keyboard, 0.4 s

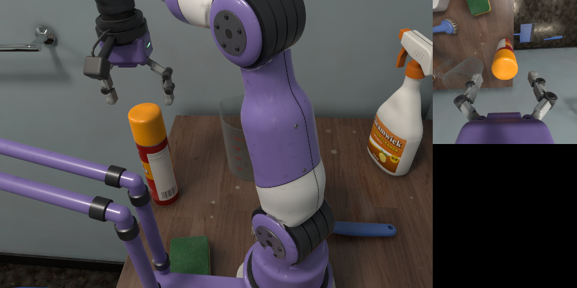R -145 322 475, 0 100 0, -99 0 13, 82. Camera 556, -5 66 75, 100 8 0

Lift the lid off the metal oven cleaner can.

> f14
